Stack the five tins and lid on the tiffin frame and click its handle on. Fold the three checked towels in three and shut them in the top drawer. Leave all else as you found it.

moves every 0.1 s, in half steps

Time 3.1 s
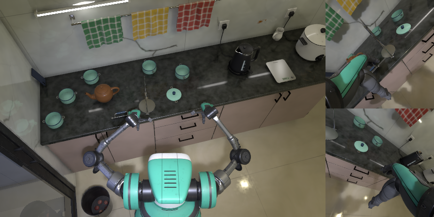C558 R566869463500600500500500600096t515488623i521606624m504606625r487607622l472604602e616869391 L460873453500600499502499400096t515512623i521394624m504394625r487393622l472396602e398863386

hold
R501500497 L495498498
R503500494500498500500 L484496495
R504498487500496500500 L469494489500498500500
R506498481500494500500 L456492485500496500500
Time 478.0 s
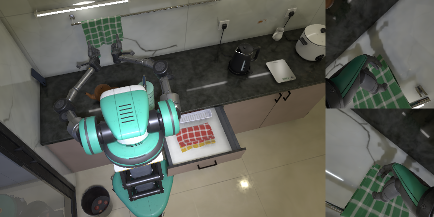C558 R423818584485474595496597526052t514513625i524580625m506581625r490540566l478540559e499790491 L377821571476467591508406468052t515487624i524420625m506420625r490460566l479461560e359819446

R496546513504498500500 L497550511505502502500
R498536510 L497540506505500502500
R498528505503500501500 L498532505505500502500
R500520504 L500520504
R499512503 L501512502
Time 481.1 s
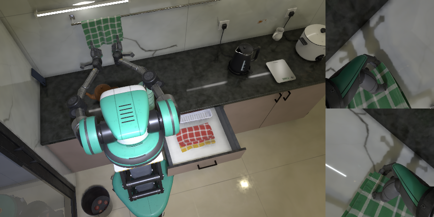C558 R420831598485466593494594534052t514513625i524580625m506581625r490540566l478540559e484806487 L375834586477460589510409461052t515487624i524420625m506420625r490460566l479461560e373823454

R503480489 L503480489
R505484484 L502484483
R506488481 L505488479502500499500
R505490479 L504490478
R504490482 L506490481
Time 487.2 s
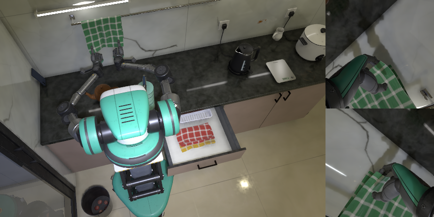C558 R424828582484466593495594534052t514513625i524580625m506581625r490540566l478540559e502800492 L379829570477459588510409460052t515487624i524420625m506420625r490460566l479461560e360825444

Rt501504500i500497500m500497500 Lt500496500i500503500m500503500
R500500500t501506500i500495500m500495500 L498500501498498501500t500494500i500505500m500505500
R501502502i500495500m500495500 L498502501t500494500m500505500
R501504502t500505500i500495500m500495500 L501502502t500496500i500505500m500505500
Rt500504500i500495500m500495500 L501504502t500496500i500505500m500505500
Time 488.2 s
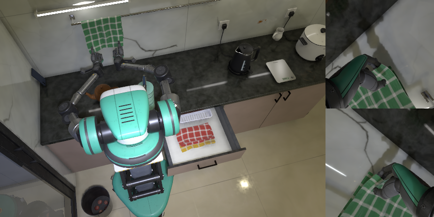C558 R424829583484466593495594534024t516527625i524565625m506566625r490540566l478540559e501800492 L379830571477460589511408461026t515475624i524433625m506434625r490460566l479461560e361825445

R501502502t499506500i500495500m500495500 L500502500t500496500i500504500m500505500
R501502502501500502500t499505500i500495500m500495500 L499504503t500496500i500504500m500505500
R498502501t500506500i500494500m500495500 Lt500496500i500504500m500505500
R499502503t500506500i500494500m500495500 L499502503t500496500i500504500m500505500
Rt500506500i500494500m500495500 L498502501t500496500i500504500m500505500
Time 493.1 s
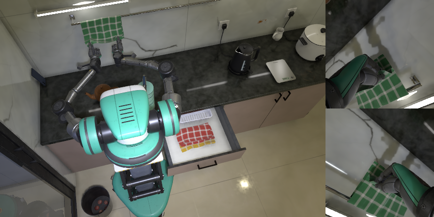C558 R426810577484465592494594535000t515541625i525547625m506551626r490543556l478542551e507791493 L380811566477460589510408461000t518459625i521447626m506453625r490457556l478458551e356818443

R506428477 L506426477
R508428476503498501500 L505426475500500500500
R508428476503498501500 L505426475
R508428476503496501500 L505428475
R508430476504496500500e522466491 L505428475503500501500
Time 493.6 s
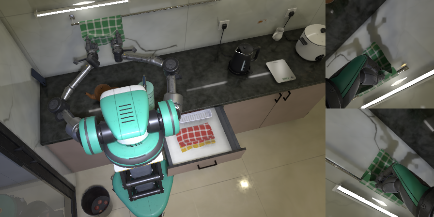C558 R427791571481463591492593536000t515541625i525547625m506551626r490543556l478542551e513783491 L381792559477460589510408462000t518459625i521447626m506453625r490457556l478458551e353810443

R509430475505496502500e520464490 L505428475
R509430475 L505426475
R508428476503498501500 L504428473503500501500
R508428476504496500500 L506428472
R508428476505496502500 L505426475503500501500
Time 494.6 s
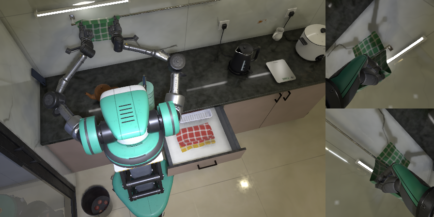C558 R431753559478456587489590543000t515541625i526547625m506551626r490543556l478542551e520768486 L384753547478456587511410457000t518459625i521447626m506453625r490457556l478458551e353794444

R508428480505500502500 L504426478505500502500
R508426480e498468483 L504426478504500500500
R505426479504500500500e497466481 L505426479504500500500
R505428479504500500500 L505428479
R506436481504500503500 L504434482504500503500
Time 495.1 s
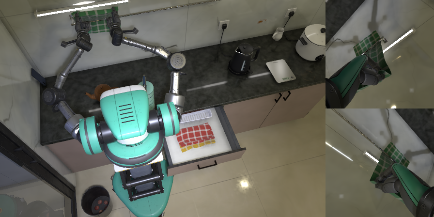C558 R433733554478452585489588546000t515541625i526547625m506551626r490543556l478542551e519760481 L385733541478453585511412454000t518459625i521447626m506453625r490457556l478458551e356785445

R505444484504500503500 L503442485
R503454489 L502454487503500501500
R503462492 L502464490
R503474492503500501500 L501474493503500501500
R502484495 L500482496
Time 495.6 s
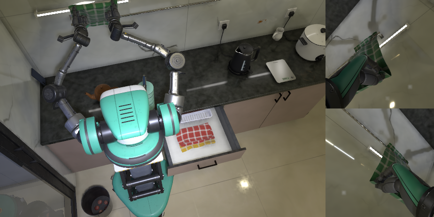C558 R434722551479450584488587548000t515541625i526547625m506551626r490543556l478542551e517757479 L386722538479450584512413452000t518459625i521447626m506453625r490457556l478458551e358779445

R501492497 L501492497
hold
hold
hold
hold
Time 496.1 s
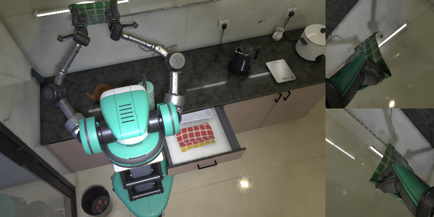C558 R434721551479450584488587549000t515541625i526547625m506551626r490543556l478542551e517756479 L386721538479450584512413452000t518459625i521447626m506453625r490457556l478458551e359779445

hold
hold
hold
hold
hold
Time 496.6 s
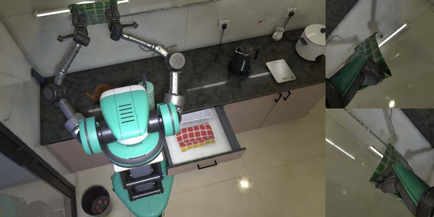C558 R434721551479450584488587548000t515541625i526547625m506551626r490543556l478542551e517756479 L386721538479450584512413452000t518459625i521447626m506453625r490457556l478458551e359779445

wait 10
B498500500
B491500500
B480500500
B469500500
B459499500
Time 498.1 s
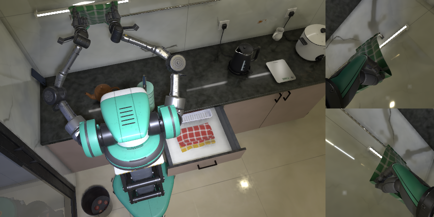C558 R435722546479451584488587548000t515541625i526547625m506551626r490543556l478542551e519756471 L387722533479451584512413452000t518459625i521447626m506453625r490457556l478458551e360779438

B451499500
B443500499
B438500499
B434499500
B433499500
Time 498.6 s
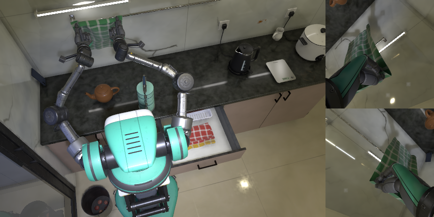C558 R444721514479450584488587548000t515541625i526547625m506551626r490543556l478542551e527756442 L396721501479450584512413452000t518459625i521447626m506453625r490457556l478458551e369779408

B432500499
B435500499
B439499500
B445499500
B452499500
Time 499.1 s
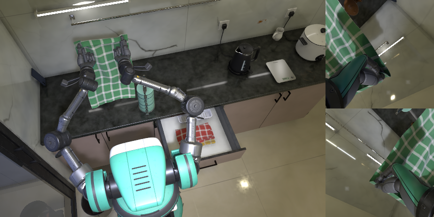C558 R453720480479450584488586549000t515541625i526547625m506551626r490543556l478542551e536756409 L405720467479450584512414451000t518459625i521447626m506453625r490457556l478458551e377779376

B462500500
B472500500
B483500500
L495504512
B499496500
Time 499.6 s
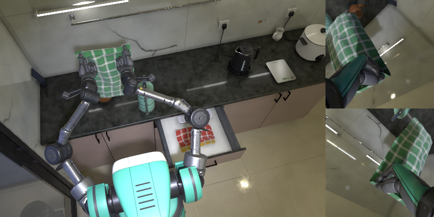C558 R457720467479450584488586549000t515541625i526547625m506551626r490543556l478542551e539756397 L408720454479450584512414451000t518459625i521447626m506453625r490457556l478458551e381779363

B500490500
B500484500
B499478499
B498472500
R510496497500498500500 B498467500
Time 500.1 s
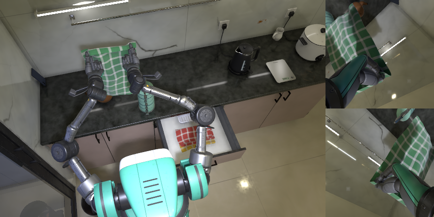C558 R465721470479450584488587549000t515541625i526547625m506551626r490543556l478542551e549756399 L417721458479450584512413452000t518459625i521447626m506453625r490457556l478458551e390779365

B498462500
R503502505 B497458500
B497454500
B497450500
B497446500
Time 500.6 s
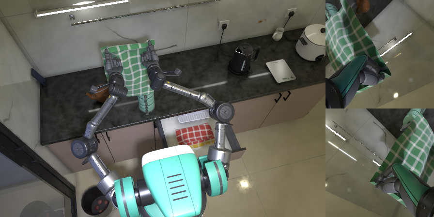C558 R488721475479450584488587548000t515541625i526547625m506551626r490543556l478542551e572756403 L440721462479450584512413452000t518459625i521447626m506453625r490457556l478458551e413779370

B496444500
B496443500
B496442500
B497441500
B497441500
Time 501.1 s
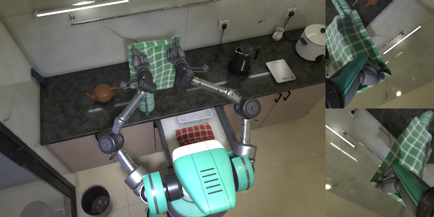C558 R519721480479450584488587548000t515541625i526547625m506551626r490543556l478542551e602756409 L471721468479450584512413452000t518459625i521447626m506453625r490457556l478458551e443779375

R500500500 B496443500
B496444500
B497446500
B497449500
B497453500
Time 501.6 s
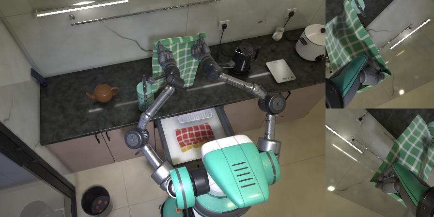C558 R549721486479450584488587548000t515541625i526547625m506551626r490543556l478542551e631756414 L500721473479450584512413452000t518459625i521447626m506453625r490457556l478458551e472779381

B497457500
B497461500
B498466500
B499471500
B499477500
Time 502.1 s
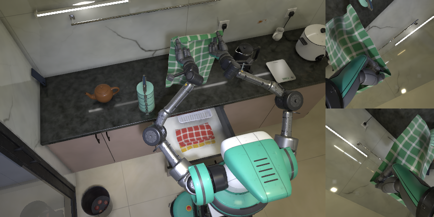C558 R568721490479450584487587548000t515541625i526547625m506551626r490543556l478542551e651756418 L520721477479450584512413452000t518459625i521447626m506453625r490457556l478458551e492779385

B498483500
B499489500
hold
hold
hold
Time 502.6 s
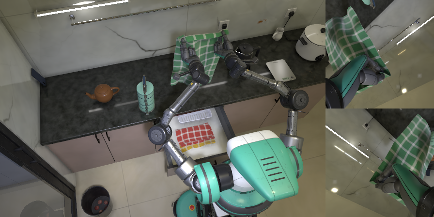C558 R573721491479450584488587548000t515541625i526547625m506551626r490543556l478542551e656756419 L525721478479450584512413452000t518459625i521447626m506453625r490457556l478458551e497779386

hold
hold
hold
hold
hold
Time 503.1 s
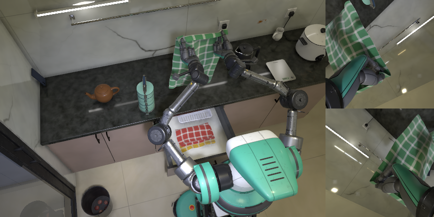C558 R573721491479450584488587548000t515541625i526547625m506551626r490543556l478542551e656756419 L525721478479450584512413452000t518459625i521447626m506453625r490457556l478458551e497779386

hold
hold
hold
hold
hold
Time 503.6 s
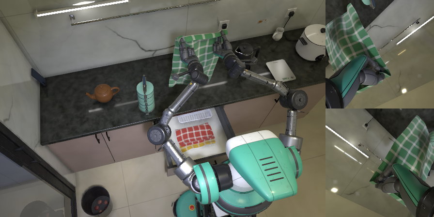C558 R573721491479450584488587548000t515541625i526547625m506551626r490543556l478542551e655756419 L524721478479450584512413452000t518459625i521447626m506453625r490457556l478458551e497779385

hold
hold
hold
hold
hold
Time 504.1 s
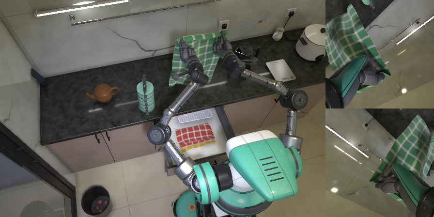C558 R573721491479450584488587548000t515541625i526547625m506551626r490543556l478542551e656756419 L524721478479450584512413452000t518459625i521447626m506453625r490457556l478458551e497779386

hold
R502508499 L502508499
R504520498497500499500 L502520499497500499500
R504534498 L504534498
R505546497496500500500 L505546497497500499500
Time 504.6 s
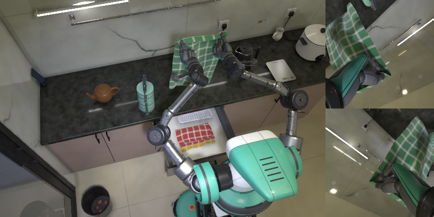C558 R573725490478451585488587547000t515541625i526547625m506551626r490543556l478542551e657758420 L525725478479451585512413453000t518459625i521447626m506453625r490457556l478458551e495781385

R507562496495500498500 L507562496495500498500
R508572498495500498500 L507572496493500499500
R509578495493500499500 L509578495493500499500
R509584495492500497500 L507582496492500497500
R509584495492500497500 L507584496492498497500
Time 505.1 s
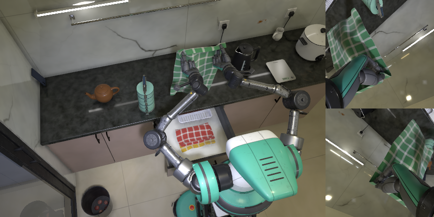C558 R575745489477456587489590542000t515541625i526547625m506551626r490543556l478542551e664765423 L527745477479456587511410458000t518459625i521447626m506453625r490457556l478458551e491790383

R509584495492500497500e522522507 L506582495492498497500
R510582497493502499500e519522506 L509582495492500497500
R509582495493502499500e517524507 L509582495493500499500
R509584495492500497500 L509584495493500499500
R509582495492500497500 L509582495494500497500
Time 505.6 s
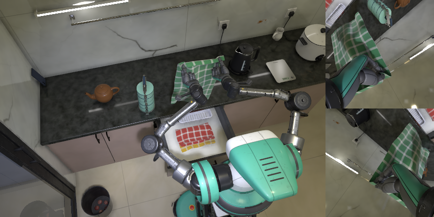C558 R577767488477463590491593536000t515541625i525547625m506551626r490543556l478542551e669771425 L529768476477463590509407464000t518459625i521447626m506454625r490457556l478458551e487799380

R509584495492500497500 L509582495494500497500
R509584495493500499500 L509584495493500499500
R509584495493500499500 L507582496493500499500
R509584495492500497500 L509582495492500497500
R509582495492500497500 L509584495492498497500
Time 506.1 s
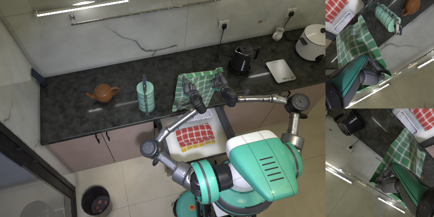C558 R580790487476469592493595530000t515541625i525547625m506551626r490543556l478542551e672780427 L531790474477469592507405470000t518459625i521447626m506454625r490457556l478458551e485808377

R510584497493500499500e506524503 L509584495492498497500
R510584497493500499500 L507582496492500497500
R509580495492500497500 L507582496493500499500
R506574495492500497500 L506574495493500499500
R507566496495500498500 L506566495493500499500
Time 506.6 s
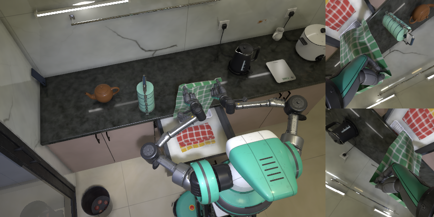C558 R582812486476476594494597523000t515541625i525547625m506551626r490543556l478542551e673787428 L533812473476476594506403477000t518459625i521447626m506454625r490457556l478458551e485816375

R507552496496500500500 L505552497495500498500
R505542497496500500500 L505542497
R504528498 L504528498497500499500
R502518499499500498500 L502518499
hold
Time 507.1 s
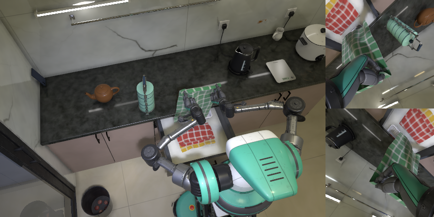C558 R583823485476479595495598520000t515541625i525547625m506550626r490543556l478542551e673792429 L534823473476479595505402480000t518459625i521447626m506454625r490457556l478458551e486820374

L500502500
Lm498513492
hold
hold
hold
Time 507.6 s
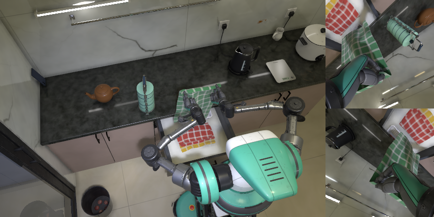C558 R583823485476479595495598520000t515541625i525547625m506550626r490543556l478542551e673792429 L534823473476479595505402480000t518459625i521447626m506454625r490457556l478458551e486820374

hold
hold
hold
R502500499
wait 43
R500504500 L501504497
R500510500 L501510497
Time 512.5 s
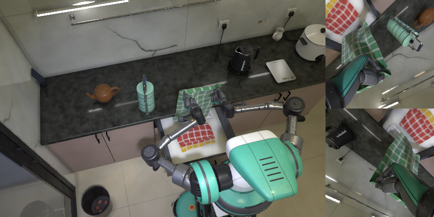C558 R583823485476479595495598520000t515541625i525547625m506550626r490543556l478542551e673792429 L534823473476479595505402480000t518459625i521447626m506454625r490457556l478458551e486820374

R499518498 L500518500
R501524497 L500524500
R502532499 L500534500
R502536499 L502540499
R502540499 L502544499
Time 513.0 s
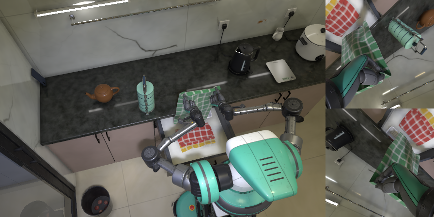C558 R583831485476479595495598520000t515541625i525547625m506550626r490543556l478542551e673796429 L534831473476479595505402480000t518459625i521447626m506454625r490457556l478458551e486823372

R502542499 L501544497
R502544499e490514503 L499544498
R502542499 L499544498
R502542499 L500544500
R502544499498500501500 L502546499
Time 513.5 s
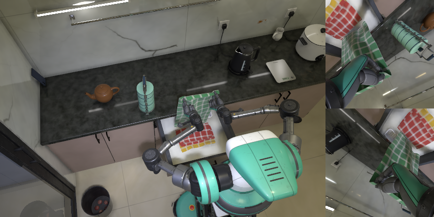C558 R583842485475479595495598520000t515541625i525547625m506550626r490543556l478542551e671800430 L534843472476479595505402480000t518459625i521447626m506454625r490457556l478458551e487828371

R501544497 L502546499
R502542495 L501546497
R503542492 L502544495
R503540489497500499500 L502544490497500499500
R504538482495500498500 L502542487
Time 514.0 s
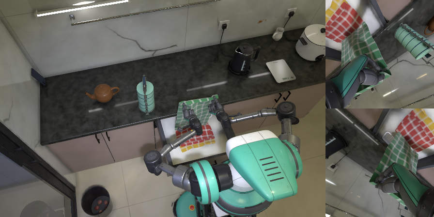C558 R584854483476480595495598519000t515541625i525547625m506550626r490543556l478542551e670806430 L535855471476480595505402480000t518459625i521447626m506454625r490457556l478458551e488832369

R506532477495500498500 L504540482496500500500
R508528469493500499500 L507532474495500498500
R509524466493500499500 L508526467492500497500
R509522466492500497500t504533485 L508524464492500497500
R509524466492500497500 L508526464492500497500
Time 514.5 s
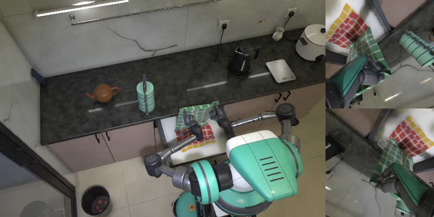C558 R586862476475487596496599513000t515541625i525547625m506550626r490543556l478542551e671809429 L537864464475486596503401486000t518459625i521447626m506454625r490457556l478458551e488835366

R508528467492500497500 L509528466492500497500
R508528469492500497500e499508498 L508528469493500499500
R508528469493500499500e502504499 L508528467493500499500
R508528469493500499500 L508528467492500497500
R508528469492500497500 L508530467492500497500
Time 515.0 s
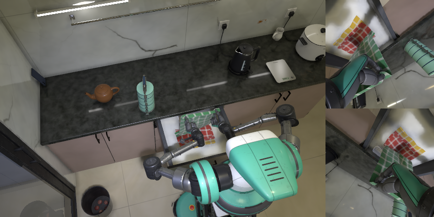C558 R588870467475494597498600506000t515541626i525547625m506550626r490543556l478542551e671811429 L539872455476493597502400493000t518459625i521447626m506454625r490457556l478458551e487837362

R507528469492500497500 L508530469492500497500
R508528471492502497500 L508528469490498498500
R508528469493500499500 L508528469490498498500e500504496
R508528469493500499500 L508530469492500497500e499502494
R508526469492500497500 L508530469493500499500
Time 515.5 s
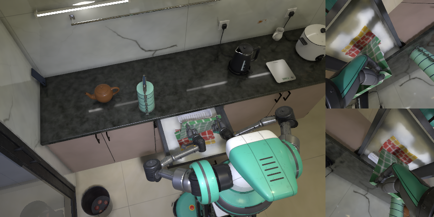C558 R590877459475501597500600499000t515541626i525547625m506550626r490543556l478542551e671815428 L541881447475501597500400501000t518459625i521447626m506454625r490457556l478458551e487838360

R508526469492500497500 L508528467492500497500
R507528469492500497500 L508528467492500497500
R506526472493500499500 L505526470493500499500
R505522475493500499500 L506522477495500498500
R506516481495500498500 L505520479495500498500
